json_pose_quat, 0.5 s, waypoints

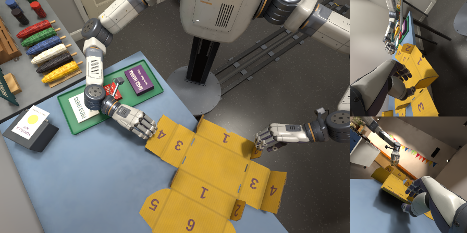R 582 -123 876, 14 64 -76, 17 74 65, 27, tips 15 26 124, 21 69 126, 4 68 126, -12 68 122, -28 70 109. L 539 298 901, 47 -16 -87, 22 97 -6, 26, tips 15 -26 124, 21 -68 125, 4 -67 125, -13 -68 122, -27 -71 109. Base. Camera 766 -9 1537, -36 -5 -93, -26 96 5
{"right": {"position": [0.582, -0.123, 0.876], "rotation": [0.038, 0.104, 0.932, 0.346], "gripper": 0.027, "thumb": [0.015, 0.026, 0.124], "index": [0.021, 0.069, 0.126], "middle": [0.004, 0.068, 0.126], "ring": [-0.012, 0.068, 0.122], "little": [-0.028, 0.070, 0.109]}, "left": {"position": [0.539, 0.298, 0.901], "rotation": [0.253, 0.101, 0.960, -0.058], "gripper": 0.026, "thumb": [0.015, -0.026, 0.124], "index": [0.021, -0.068, 0.125], "middle": [0.004, -0.067, 0.125], "ring": [-0.013, -0.068, 0.122], "little": [-0.027, -0.071, 0.109]}, "base": [0.000, 0.000, 0.000]}

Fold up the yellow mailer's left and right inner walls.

{"right": {"position": [0.587, -0.090, 0.855], "rotation": [0.041, 0.106, 0.927, 0.357], "gripper": 0.012, "thumb": [0.015, 0.034, 0.125], "index": [0.021, 0.058, 0.126], "middle": [0.004, 0.059, 0.125], "ring": [-0.012, 0.057, 0.122], "little": [-0.028, 0.059, 0.109]}, "left": {"position": [0.540, 0.301, 0.845], "rotation": [0.254, 0.102, 0.960, -0.058], "gripper": 0.009, "thumb": [0.015, -0.035, 0.124], "index": [0.021, -0.058, 0.125], "middle": [0.004, -0.057, 0.125], "ring": [-0.013, -0.058, 0.122], "little": [-0.028, -0.062, 0.109]}}
